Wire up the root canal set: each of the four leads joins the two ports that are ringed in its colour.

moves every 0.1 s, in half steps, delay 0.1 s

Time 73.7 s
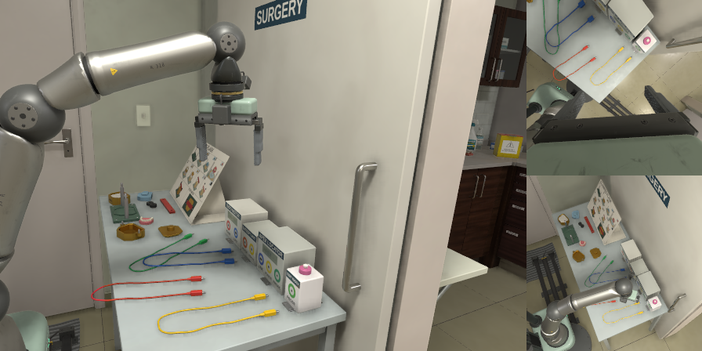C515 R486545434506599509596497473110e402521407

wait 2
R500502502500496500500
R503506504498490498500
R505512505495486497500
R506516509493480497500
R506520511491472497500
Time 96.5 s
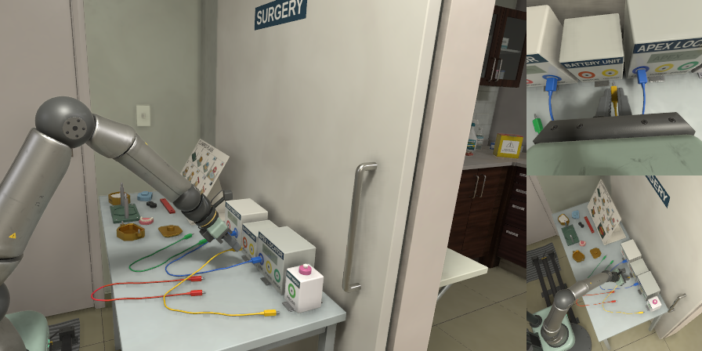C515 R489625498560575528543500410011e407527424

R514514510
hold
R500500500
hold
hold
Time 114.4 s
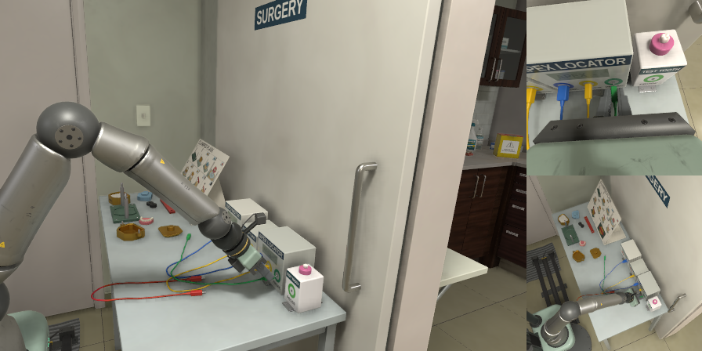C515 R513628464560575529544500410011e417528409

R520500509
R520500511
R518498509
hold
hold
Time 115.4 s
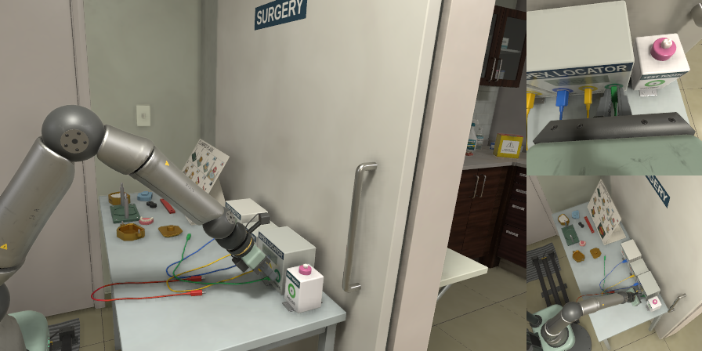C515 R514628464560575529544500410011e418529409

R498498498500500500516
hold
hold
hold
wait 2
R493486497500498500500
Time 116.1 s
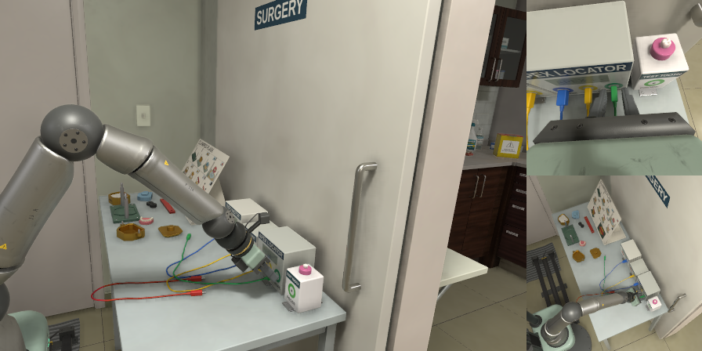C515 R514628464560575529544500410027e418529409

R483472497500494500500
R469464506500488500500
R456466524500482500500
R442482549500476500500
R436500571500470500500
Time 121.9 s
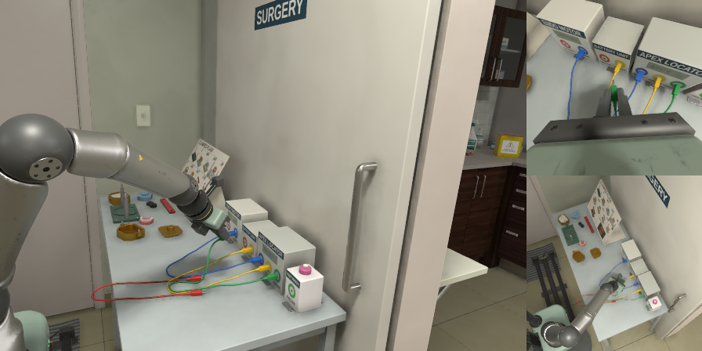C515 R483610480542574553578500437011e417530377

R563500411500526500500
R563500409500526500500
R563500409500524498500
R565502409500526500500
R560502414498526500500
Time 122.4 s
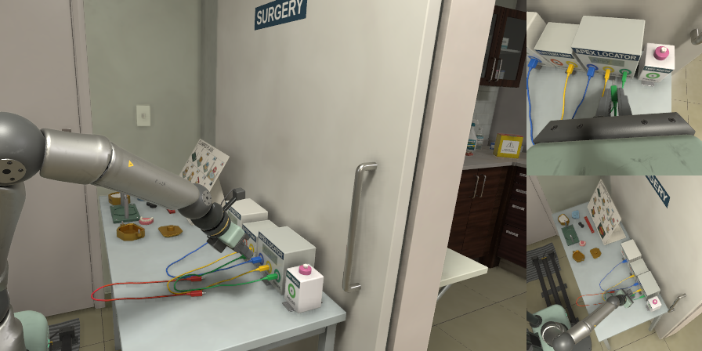C515 R500610454553574541560501420011e412529371

R551508432498522500500
R540516454500518500500
R536532475500512498500
R535544490500508498500
R533552502500508500500
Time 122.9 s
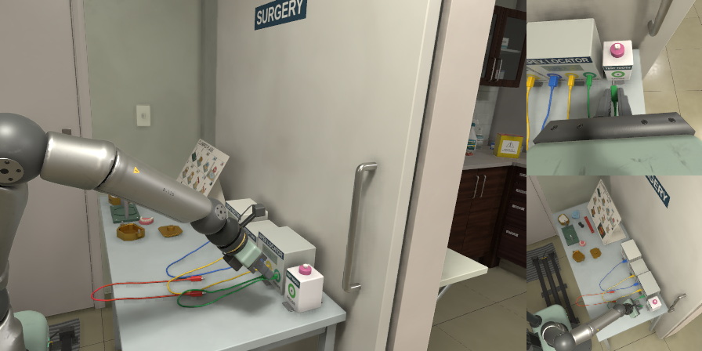C515 R512617443559574532548500412011e416530374

R526552508500508500500
R520544509500506500500
R516530507500504500500
R509518503
hold
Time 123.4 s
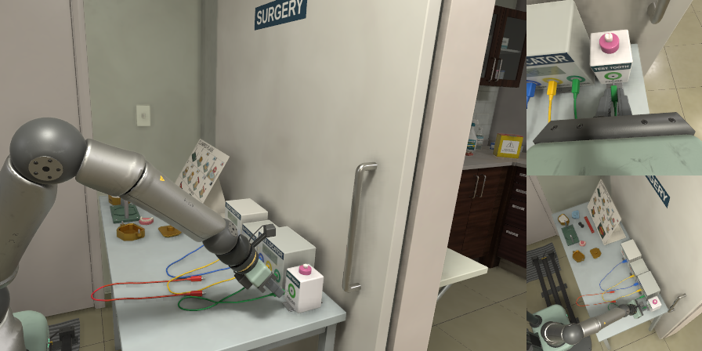C515 R517628445560574530544501410011e422532384

hold
hold
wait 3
R505500503498502500500
R511500506
R514500510
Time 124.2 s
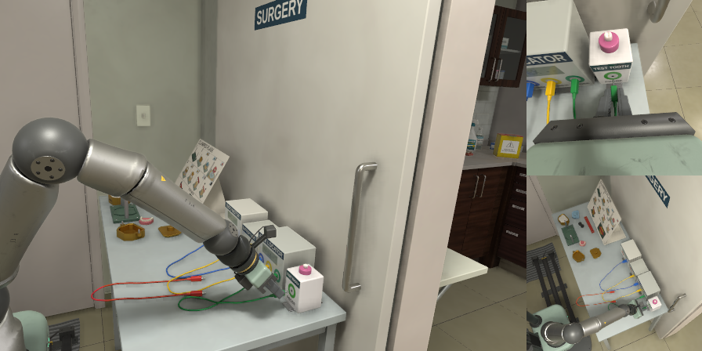C515 R518628445560574529543500410011e423532384

R516500507
R518500507
R520500511
R522500510
R522500510
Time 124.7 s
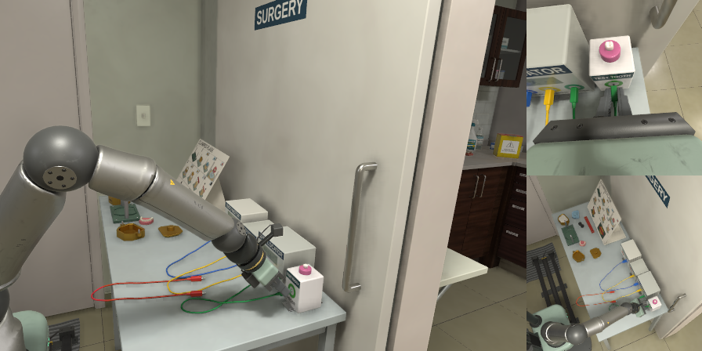C515 R522628447560575528543500410011e427536383

hold
hold
hold
R507498505
R500498500
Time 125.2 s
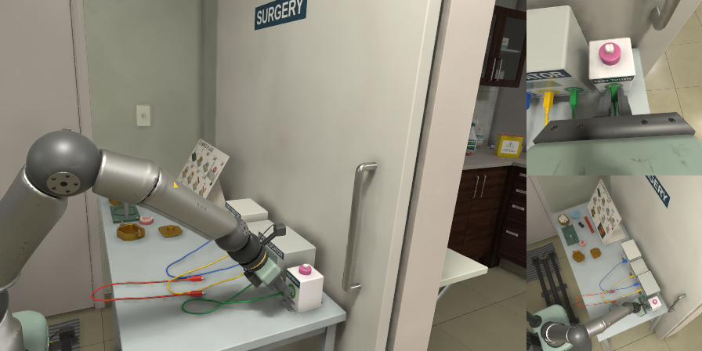C515 R522628447559576528543500410011e428536383

R498498498
hold
hold
R498498498500500500516
hold
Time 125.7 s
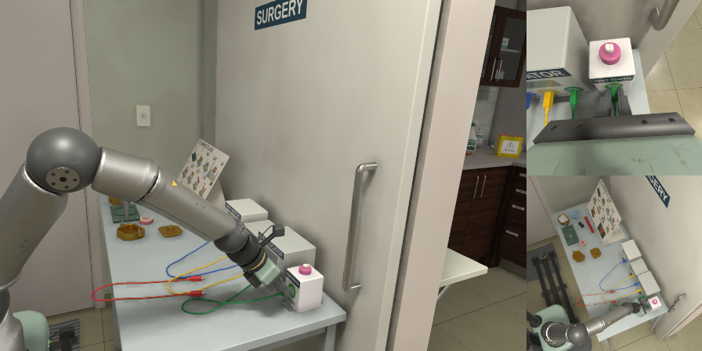C515 R522628447560575528543500410011e427535384

hold
hold
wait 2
R494488499
R485476497500502500490
R467466498500504500500
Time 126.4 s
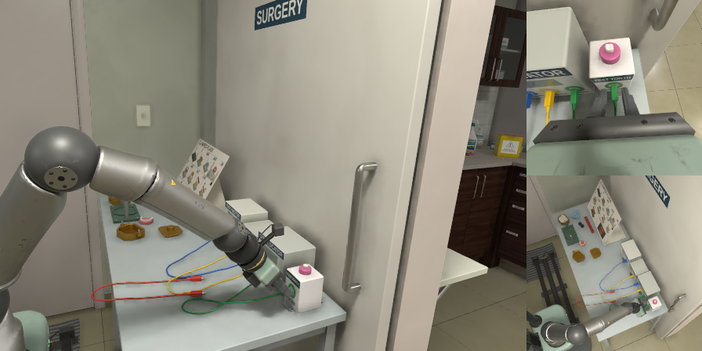C515 R522627447560575528543500410027e426535383

R448464505500504500500
R431478521500508500500e441462531
R421500533500510502500e442464551
R416510540500510502500e443468557
R414510540500510500500e448474550
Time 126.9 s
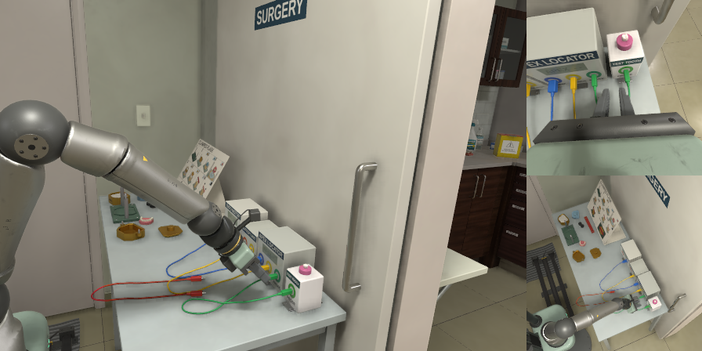C515 R504621452562575524536500407017e408523393

R414512540498510500500
R414512540498510502500
R416512540500512502500
R416512540500510502500
R414512540500510502500
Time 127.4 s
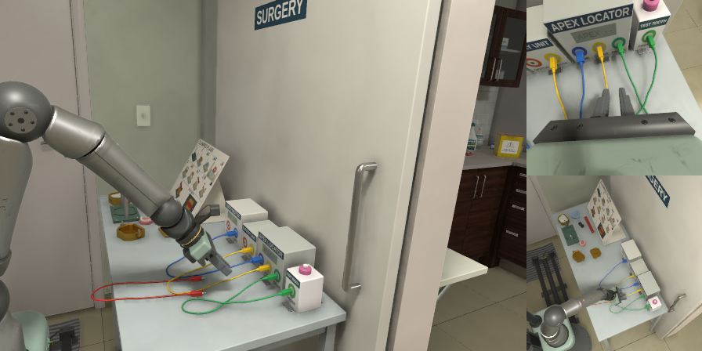C515 R482624462564575518528500404017e399520401

R415512538500510500500
R423512536500510500500
R435514532500508502500
R461522519498506502500
R488524510
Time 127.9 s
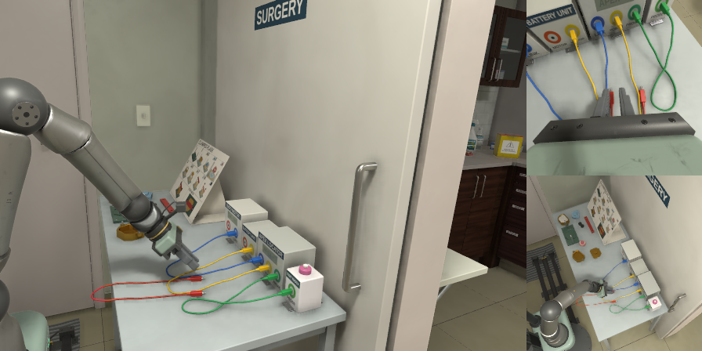C515 R459628473565575512518500402017e396519408

R501516504
R500504502
hold
hold
hold
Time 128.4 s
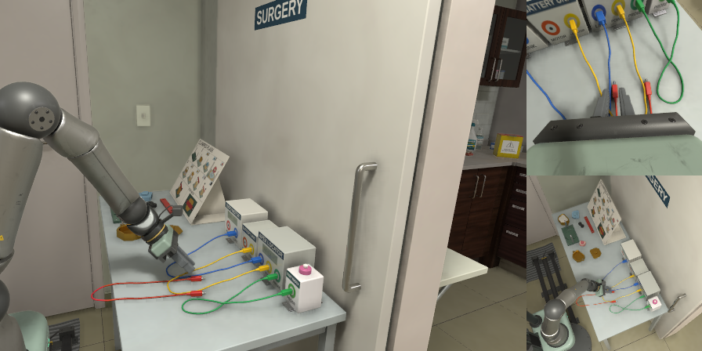C515 R459630474564576511518500402017e399520409

R504506499
R506514501
R510522500e535512504
R513526502e539516503
R513522502e531514505
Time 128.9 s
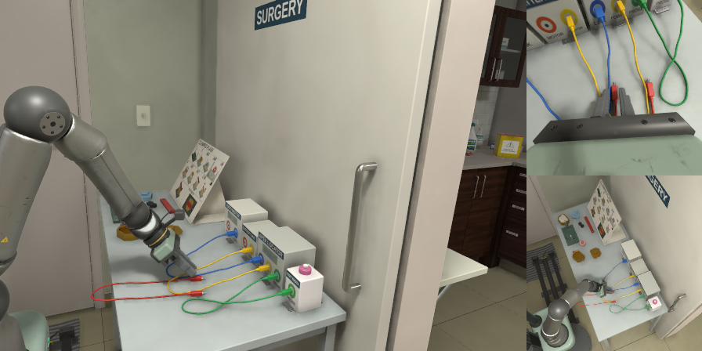C515 R461635474564576511518500402017e405523409

R506516501
R504508499
hold
hold
R500500500502500500483
hold
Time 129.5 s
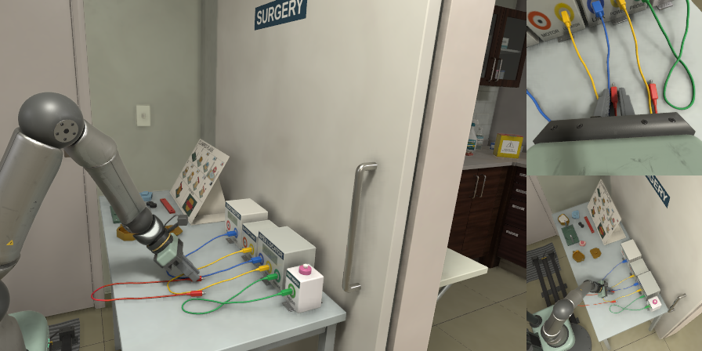C515 R462637474564576511518500402017e408524410

hold
hold
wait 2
R500484500
R500466500500498500500
R499442506500494500500
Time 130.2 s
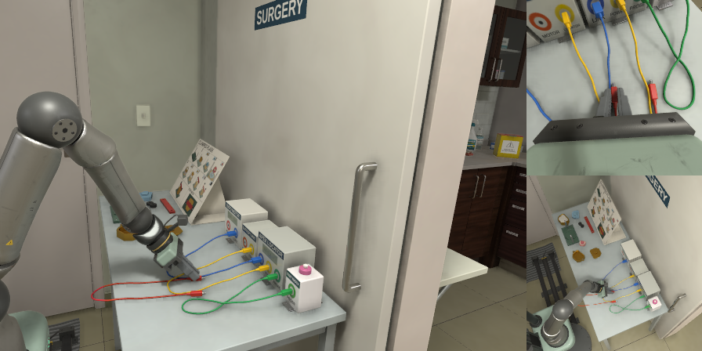C515 R462634474564576512518500402011e404522409

R501424516498492500500
R500426545498492500500
R499444575500490500500
R501472595500488500500
R500492604500490500500
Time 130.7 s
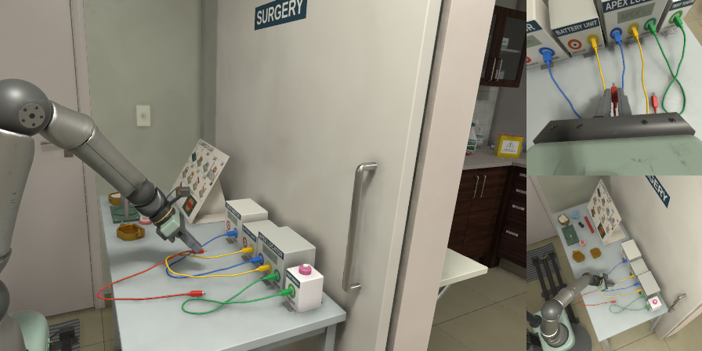C515 R462618484563576516525500403011e396519408

R501500608502490500500e578538547
R501500606502490500500e568542553
R501500606502492500500e555546559
R499500608500492500500e546548565
R501498606500490498500e538548566
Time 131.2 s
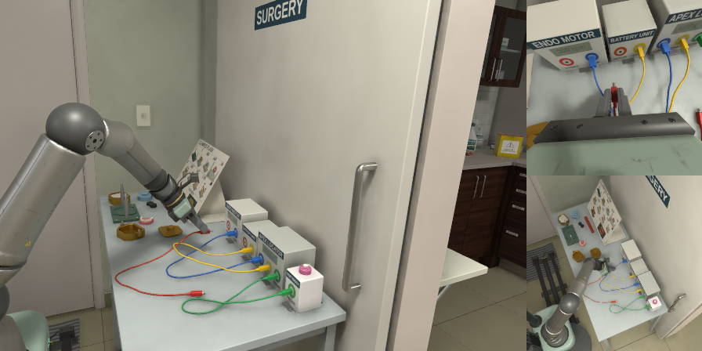C515 R462617513561576522534500406011e415530421

R502502601502490498500
R506510588502492500500
R512518569502492500500
R521528551
R523534537500496500500
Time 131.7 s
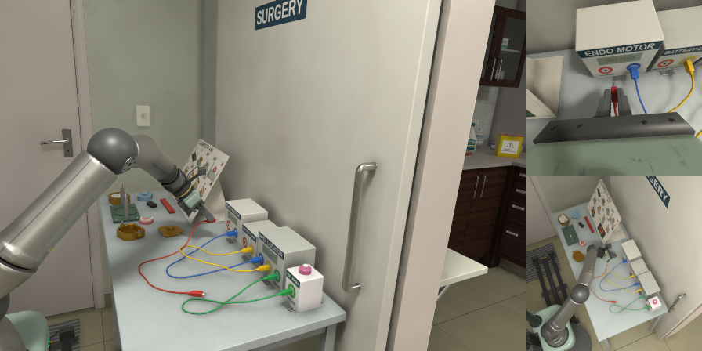C515 R465620540559576527542500409011e425546441

R522534522
R519528513502498500500
R509516506
hold
hold
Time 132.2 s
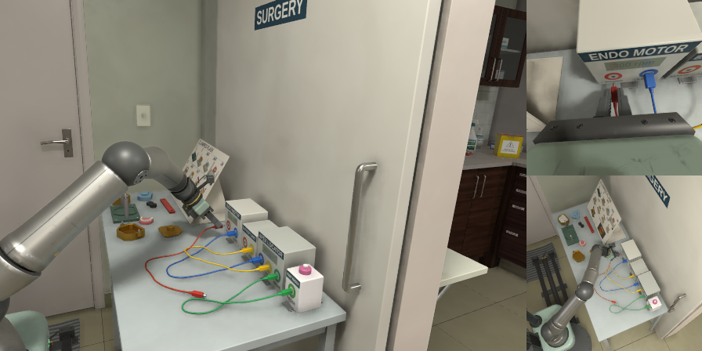C515 R469627545559576529543500410011e427551444

hold
hold
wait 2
R507500503
R513500504
R515500505
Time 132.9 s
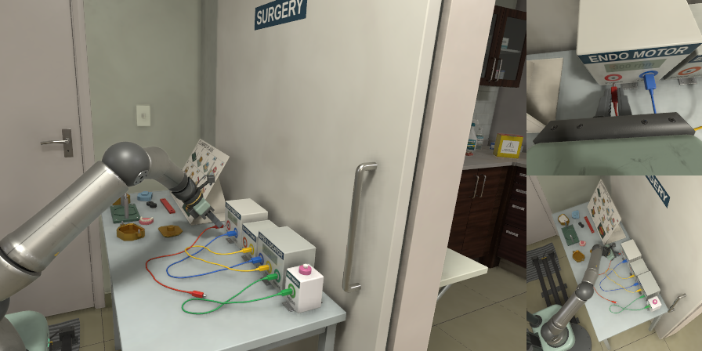C515 R471627545559576528543500410011e428551444

R516500507
R518500509
R518500509
R522500510
R524500510e511516506
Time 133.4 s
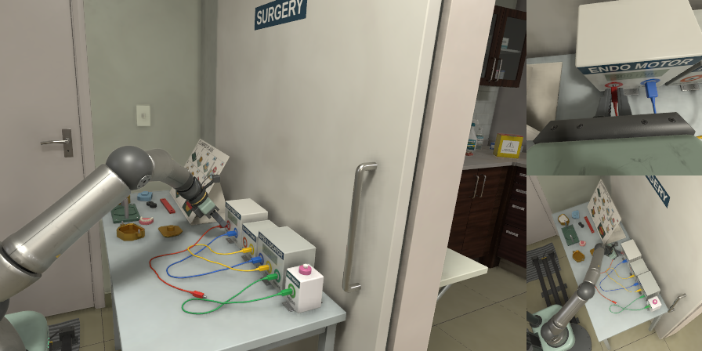C515 R474627547558576528543500410011e429554446

R518498507
hold
hold
R509498503
R500498498
hold
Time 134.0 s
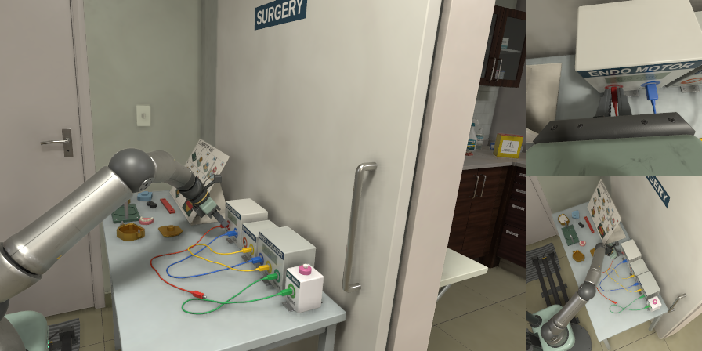C515 R474627547558576528543500410011e430554445

R500498498500500498500
hold
hold
R500498498500500500516
hold
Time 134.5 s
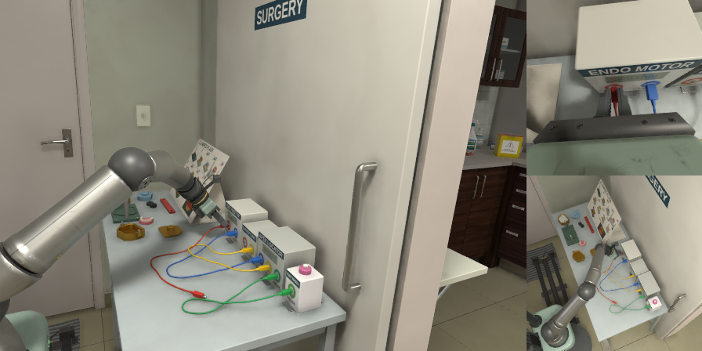C515 R474627547559576528544500410011e430554445

hold
hold
hold
hold
R493488497500502500500
R486472490500506500493
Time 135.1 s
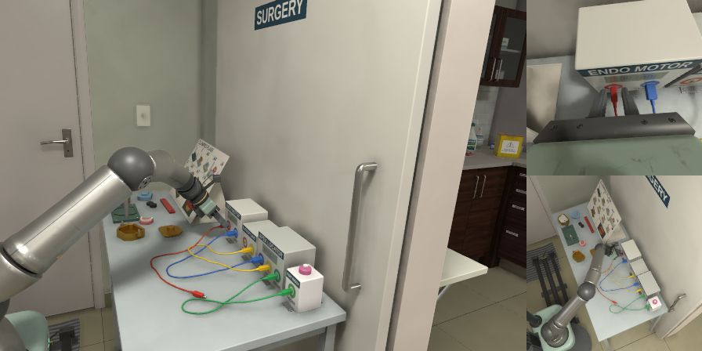C515 R474627547559576528543500410027e430554445

R479464471500512500500
R478466447500516500500
R486480421500522500500
R492500402498528502500e484458454
R495510391498532502500e483460452
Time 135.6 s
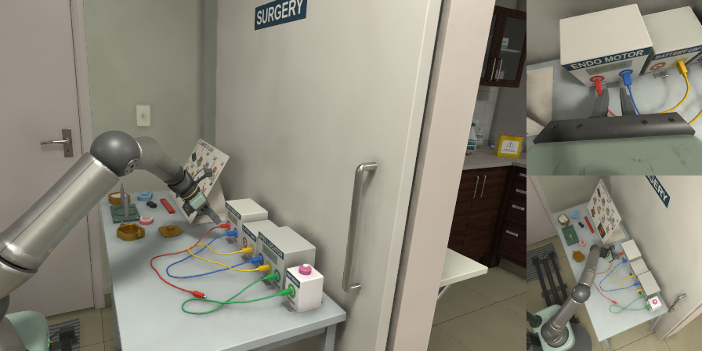C515 R469620530563576517526500403020e423542436

R492510390500532500500e477460453
R492510390500530500500
R494512389498530502500
R492512390498530502500
R492510390498530502500
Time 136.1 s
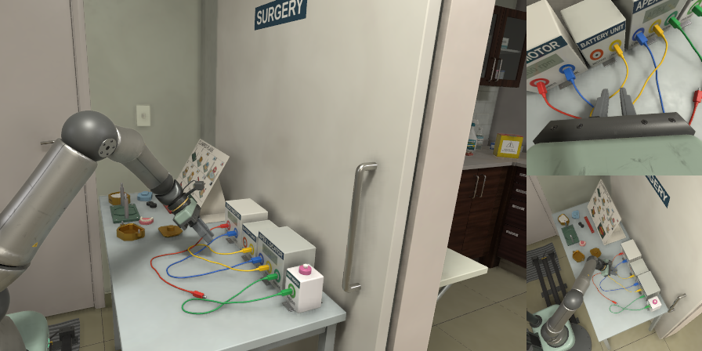C515 R467623502565576500500500400020e417533426

R492510388500532502500
R492512390500532500500e471474463
R490510390498530500500e471478465
R491510392498530502500
R492510408498528502500
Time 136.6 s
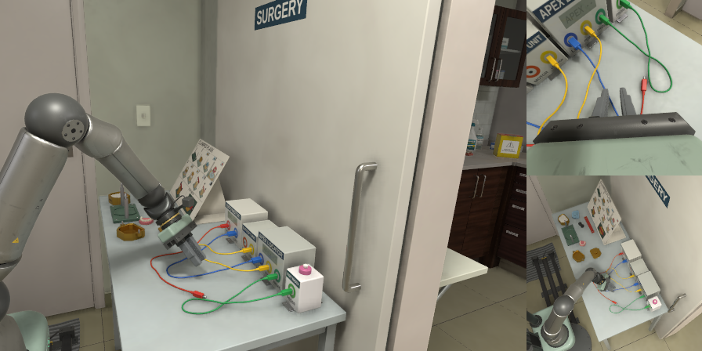C515 R464626468561577480468500405020e406524413

R495512428500524500500
R500518453500516500500
R504524475498508500500
R504518489498504500500
hold
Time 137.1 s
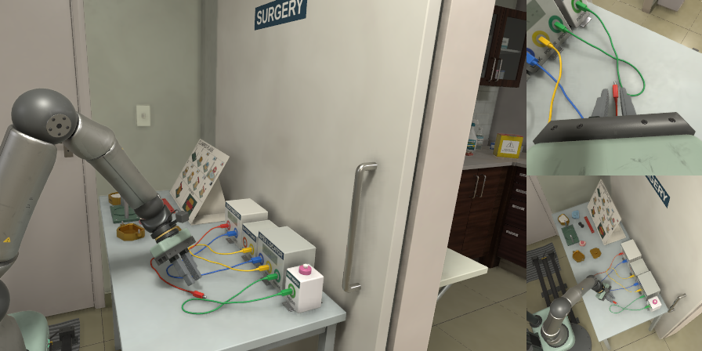C515 R464630456557577472456500410020e405523412

hold
hold
hold
R502506500
R506514499
R509522496
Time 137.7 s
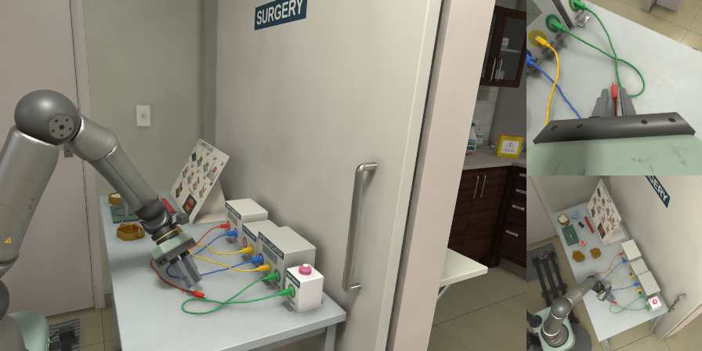C515 R464631456557577472456500410020e406523412

R509524494
R509522496
R508516497
hold
R500502500
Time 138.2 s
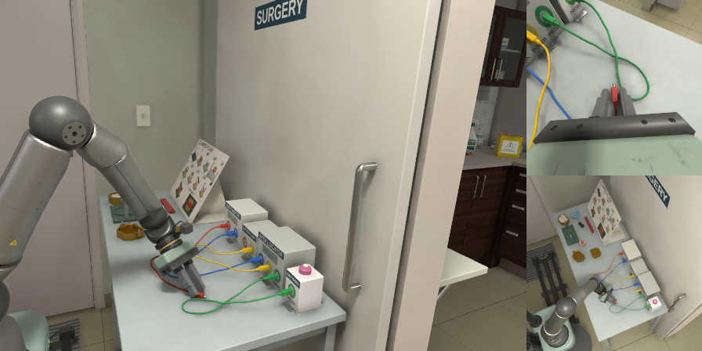C515 R467637455557577472456500410020e411526413

R500500500500500502480
hold
hold
hold
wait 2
R501488508500494500500
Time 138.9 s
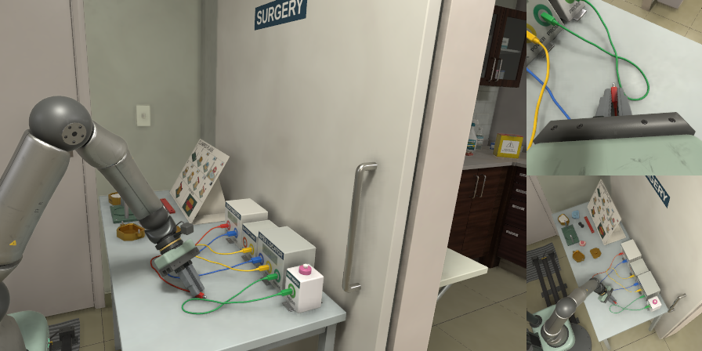C515 R467637455557577472456500410011e411526413

R505474515500488500500
R509456527500480500500
R516442542500472500500
R517444558502468500500
R519456570502464498500
